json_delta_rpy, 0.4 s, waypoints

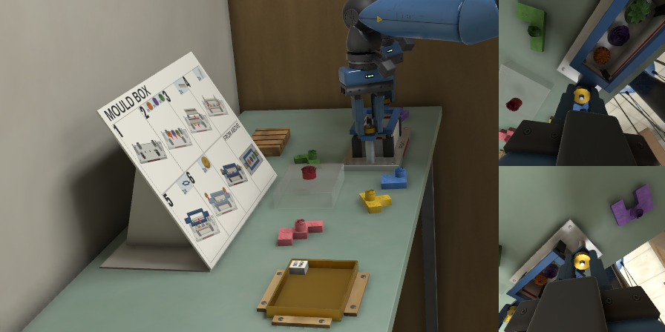R 376 -223 87, 0 0 -100, -67 -74 0, 27. L 415 -11 86, 0 1 -100, -96 -27 0, 27. Base. Camera 449 1576 565, 13 -94 -32, -99 -10 -10

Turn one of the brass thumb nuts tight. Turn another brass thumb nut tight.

{"right": {"position": {"x": -0.2, "y": 0.4, "z": 0.4}, "rotation": {"roll": 0.0, "pitch": 0.0, "yaw": -51.8}, "grip": 0.00}, "left": {"position": {"x": 1.6, "y": -0.9, "z": 0.8}, "rotation": {"roll": -0.2, "pitch": 0.1, "yaw": -51.7}, "grip": 0.00}, "base": {"forward": 0.8, "left": 0.5, "turn_left": 0.0}}
